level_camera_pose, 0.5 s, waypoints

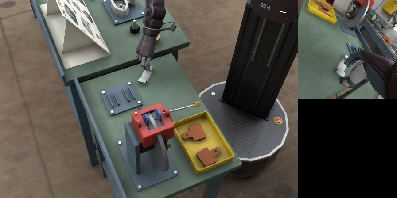R -2 1128 995, 0 100 0, -36 0 -93, 39, tips 12 13 104, 20 65 105, 6 64 106, -8 34 56, -18 32 50. Base. Camera 1952, 0 81 59, 100 0 0
R500782499500600500464500407039t500500500i500500500m500500500r500500500l500500500 B500500500

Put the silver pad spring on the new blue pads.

R500788499501600500464500407023t500507500i500491500m500489500
